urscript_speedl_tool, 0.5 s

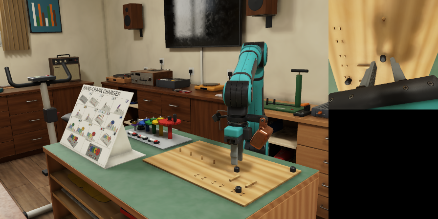R 228 394 963, 0 100 1, 56 0 83, 35. Camera 446, -1 22 98, 100 4 0

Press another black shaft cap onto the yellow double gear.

speedl(in_tool([0.000, -0.002, 0.056, 0.01, -0.01, 0.00]), a=5)
rq_move(175)
